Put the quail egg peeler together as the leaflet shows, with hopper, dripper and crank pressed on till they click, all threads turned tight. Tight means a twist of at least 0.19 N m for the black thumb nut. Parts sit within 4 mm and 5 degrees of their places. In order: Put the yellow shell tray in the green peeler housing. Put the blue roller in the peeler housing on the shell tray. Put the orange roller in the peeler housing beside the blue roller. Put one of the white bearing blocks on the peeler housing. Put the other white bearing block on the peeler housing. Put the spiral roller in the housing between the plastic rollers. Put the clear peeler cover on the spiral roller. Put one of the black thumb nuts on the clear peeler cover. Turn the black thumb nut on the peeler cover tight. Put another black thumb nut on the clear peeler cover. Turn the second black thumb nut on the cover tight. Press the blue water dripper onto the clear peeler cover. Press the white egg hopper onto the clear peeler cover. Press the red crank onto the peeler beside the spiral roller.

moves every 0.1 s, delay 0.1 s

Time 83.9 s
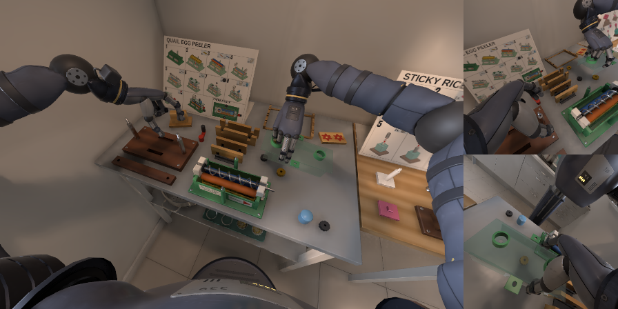C552 R542604339503600500465501406087t515497625i524600626m506598625r490542556l478542551e594551304 L455587346537591478448500414064t515493624i524414625m507414626r490460566l478461559e370545278 E506552

R451484482499500500500e477493510
R451485483e473494511
R451488483499501499500e471495510
R450492482e469495509
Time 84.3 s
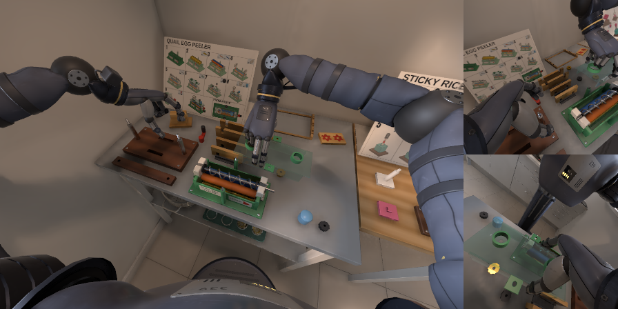C552 R521598332504600500465501406087t515497625i524600626m506598625r490543556l478542551e584549308 L455587346537591478448500414064t515493624i524414625m507414626r490460566l478461559e370545278 E506552

R450495483
R455500484
R461504486500500500500
R472509490
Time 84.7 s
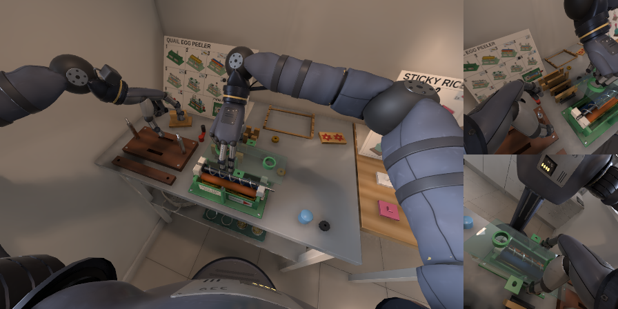C552 R500595325505600499464501407087t515497625i524600626m506598625r490543556l478542551e571547312 L455586346537591478448500414064t515493624i524414625m507414626r490460566l478461559e370545278 E506552

R483513494e486506502
R492518497500500500500e493506501
R498519499
R500513499
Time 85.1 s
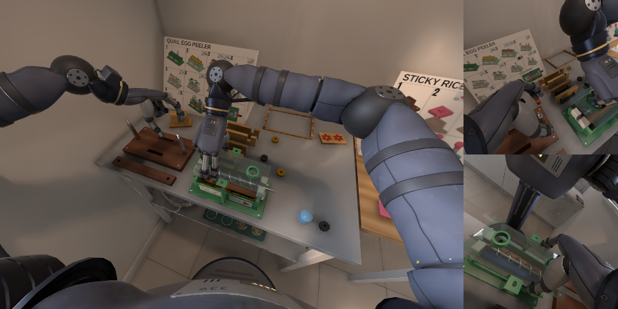C552 R491602322505600499464501407087t515497625i524600626m506598625r490543556l478542551e564550313 L455587346537591478448500414064t515493624i524414625m507414626r490460566l478461559e370545278 E506552

R500505500
hold
hold
hold
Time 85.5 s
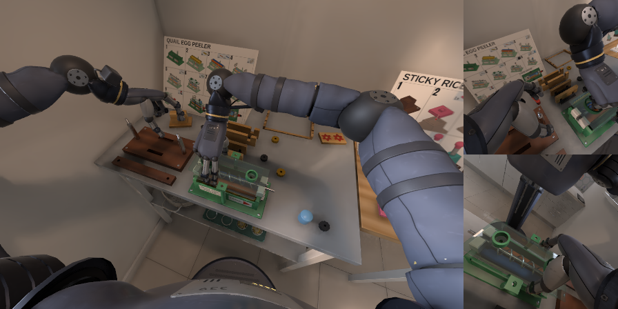C552 R491605322505600499464501407087t515497625i524600626m506598625r490543556l478542551e563552313 L455587346537591478448500414064t515493624i524414625m507414626r490460566l478461559e370545278 E506552

R500504500498500496500
R500509500496500493500
R500511500496500495500
R500510500
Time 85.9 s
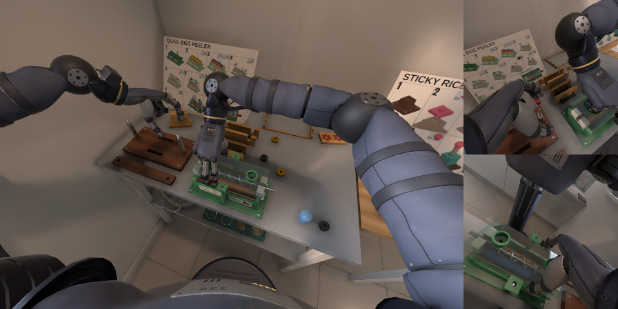C552 R491608322511599495464499407087t515497625i524600626m506598625r490543556l478542551e560553313 L455587346537591478448500414064t515493624i524414625m507414626r490460566l478461559e370545278 E506552

R501508500
R501506500
hold
R500501500t503535499i498484503
